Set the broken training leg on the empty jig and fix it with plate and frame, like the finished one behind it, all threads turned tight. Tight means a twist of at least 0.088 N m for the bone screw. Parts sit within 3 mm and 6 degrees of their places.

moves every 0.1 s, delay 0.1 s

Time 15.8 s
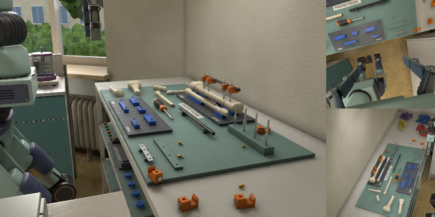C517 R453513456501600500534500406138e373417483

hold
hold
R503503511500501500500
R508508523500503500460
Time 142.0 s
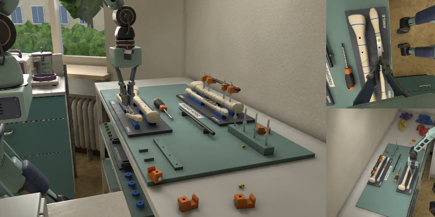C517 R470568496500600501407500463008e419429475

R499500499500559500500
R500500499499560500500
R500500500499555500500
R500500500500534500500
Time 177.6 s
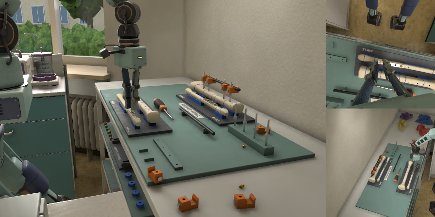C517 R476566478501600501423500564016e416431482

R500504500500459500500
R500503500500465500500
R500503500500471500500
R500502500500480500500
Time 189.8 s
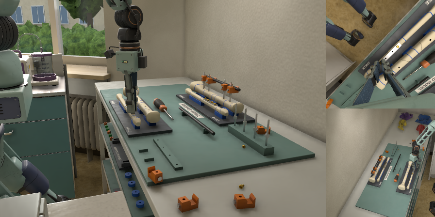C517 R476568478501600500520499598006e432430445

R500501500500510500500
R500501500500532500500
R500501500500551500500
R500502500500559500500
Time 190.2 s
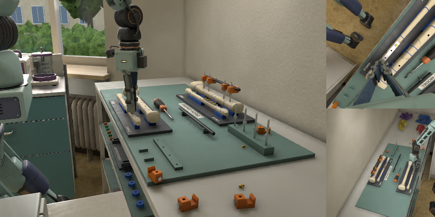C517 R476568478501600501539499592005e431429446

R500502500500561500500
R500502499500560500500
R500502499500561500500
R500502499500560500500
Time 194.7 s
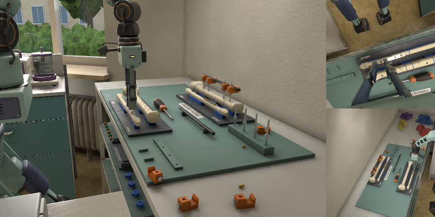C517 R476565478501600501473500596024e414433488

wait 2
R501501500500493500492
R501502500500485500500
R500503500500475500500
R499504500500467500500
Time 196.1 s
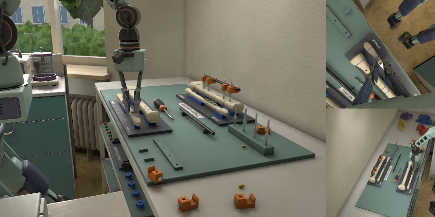C517 R476568478501600501400501503016e420430477

R500502500500494500500
R500501500500498500492
R499500500500500500500
hold
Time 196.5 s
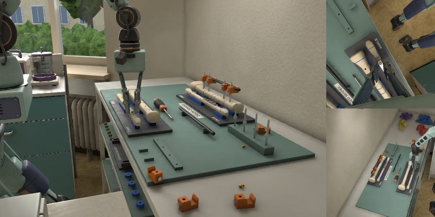C517 R476569478501600501400501495012e421430477

R500500500
R500500500500503500500
R500500500500519500500
R500500500500536500500
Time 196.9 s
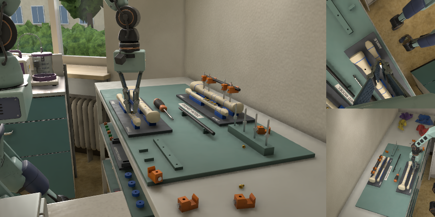C517 R476569478501600501400501501008e421430477

R500500500500543500500
R500500500500544500500
R500500500500543500500
R500501500500544500500
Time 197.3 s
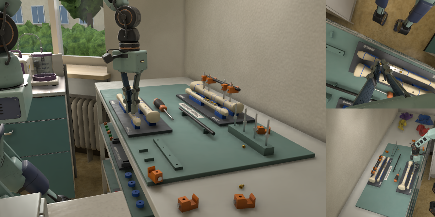C517 R476569478501600501420500560008e419432482

R500501500500545500500
R500500500500541500508
R500500500500525500500
R500500500500509500500
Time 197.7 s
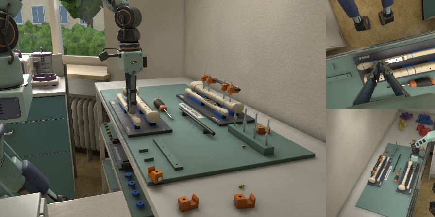C517 R476569478501600501470500595011e417435489

hold
R500501500500495500500
R500500500500475500500
R500500500500453500500
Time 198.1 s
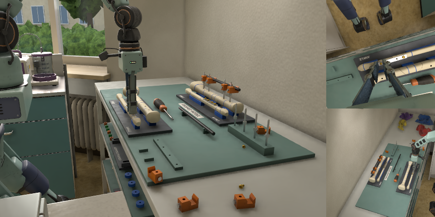C517 R476569478501600501466500594016e417435489

R500500500500443500500
R500500500500441500500
R500500500500441500500
R500500500500441500500
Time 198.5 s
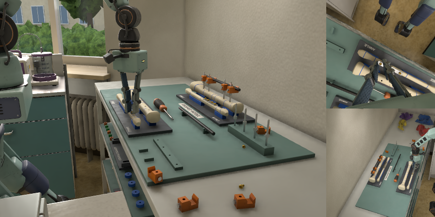C517 R476569478500600501407500536016e419432481

R500499500500442500500
R500499500500441500500
R501500500500441500500
R500500500500442500500
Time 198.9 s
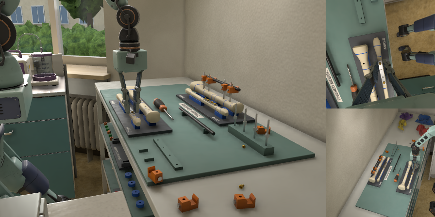C517 R476569478500600500413501450016e422429473

R500500500500442500500
R500500500500441500500
R500500500500441500500
R500500500500440501500
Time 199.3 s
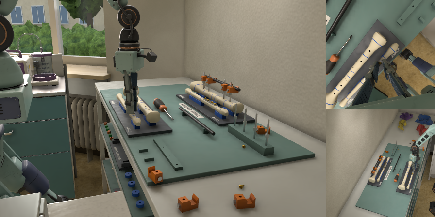C517 R476569478501600500484500401016e424428467

R500500500500441501500
R500500500500442500500
R500500500500441500500
R500500500500441500500
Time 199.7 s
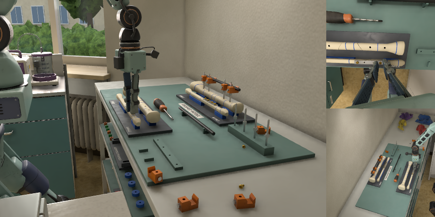C517 R476569478500600500567500426016e426428461

R500500500500441500500
R500500500500442500500
R500500500500442500500
R500500500500442500500
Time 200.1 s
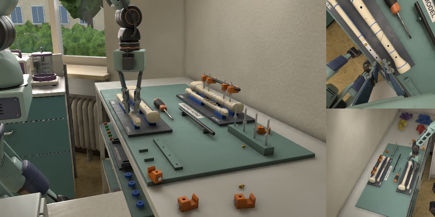C517 R476569478501600500600499506016e428428455

R499500500500441500500e503501489
R500500500500442500500
R500500500500442500500
R500500499500446500484
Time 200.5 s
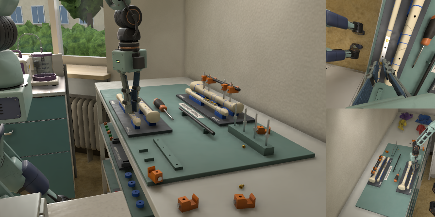C517 R476569478501600500558499581016e430429449

R500500500500466500500
R500501500500488500500
R500501500
hold
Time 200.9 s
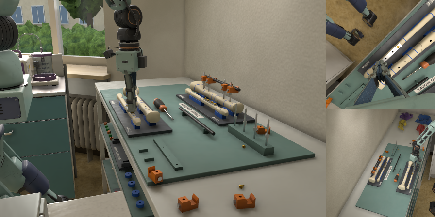C517 R476568478501600500520499598000e431429445

hold
hold
hold
R500501500500500500514
hold
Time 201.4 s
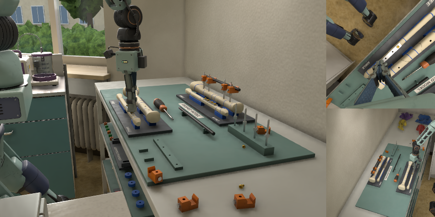C517 R476568478501600501520499598000e431429445

hold
hold
hold
hold
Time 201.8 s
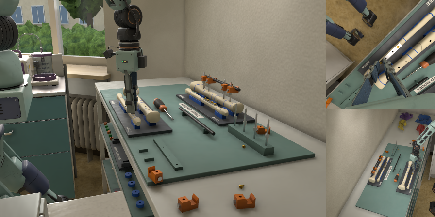C517 R476568478501600501520499598019e431429445

R500501500
hold
hold
hold
R500497500500500500504
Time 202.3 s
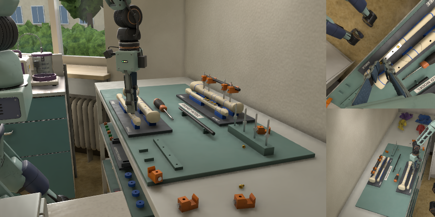C517 R476568477501600501520499598019e431429445

R500493500
R500492500
R500493500
hold
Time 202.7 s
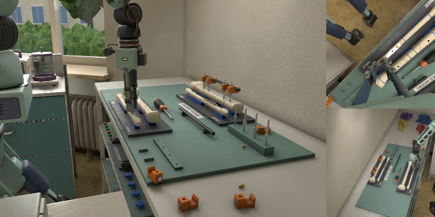C517 R476566477501600501520499598024e429428445

hold
hold
hold
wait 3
R500504500500500500492
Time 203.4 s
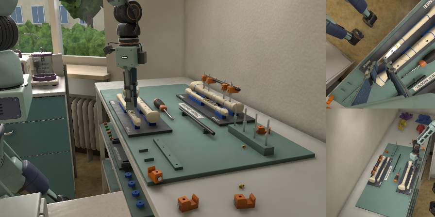C517 R476565477501600501520499598024e428428445

R500509500
R500509501
R500507501
R500504500
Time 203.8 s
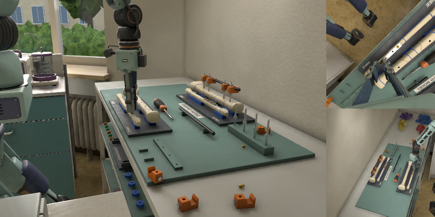C517 R476568478501600501520499598016e431429445

hold
R500501499500500500492
R500501499500500500492
R500501499500500501492
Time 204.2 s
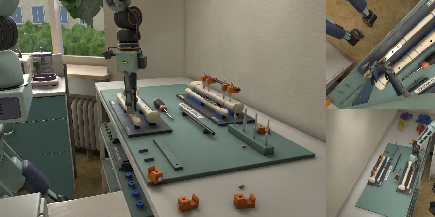C517 R476569478501600501520499598016e431430445

R500500500500500500491
hold
hold
hold
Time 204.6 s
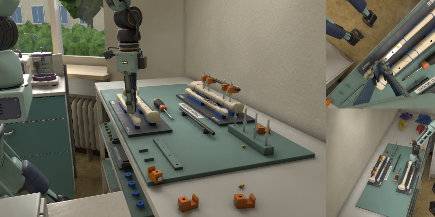C517 R476569477501600501520499598008e432430445

hold
R500500500500509500500
R500501500500519500500
R500501500500522500500
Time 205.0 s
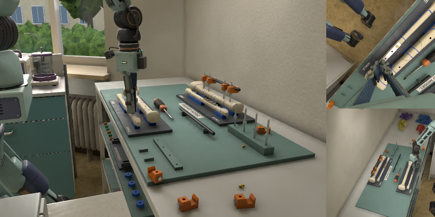C517 R476569477501600501529499596007e431429446

R500500500500522501500
R500500500500521501500
R500501500500521500500
R500501500499521500500
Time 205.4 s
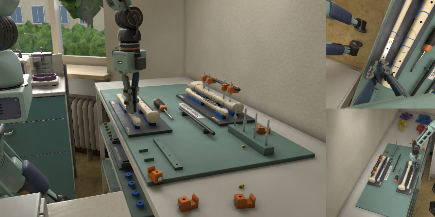C517 R476569478500600501559499581007e431429448

R500500500499521500500
R500500500500522500500
R500501500500522500500
R500501500500521500500
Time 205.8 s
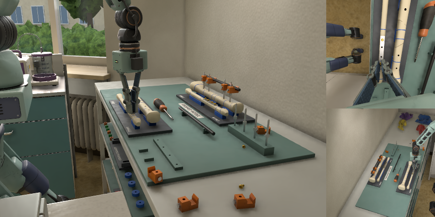C517 R476569478501600500582499557007e430429451

R500500499500521500500
R500500499500521500500
R500501499500521500500
R500501499500522500500
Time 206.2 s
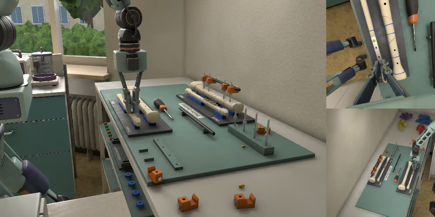C517 R476569478501600500596499528007e429429453

R500501499500521500500
R500501499499521501500
R500501499499520501500
R500501499500512500500
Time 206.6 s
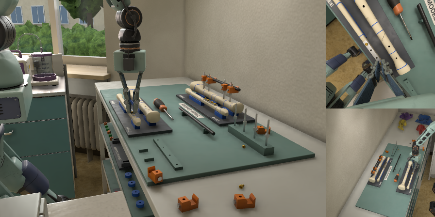C517 R476569478500600500600500496007e428428455

hold
hold
R499501499499500500510
R499501499499500500508
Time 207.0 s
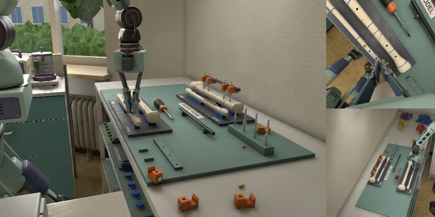C517 R476569478501600501599499488007e428428456

hold
R500501500
hold
hold
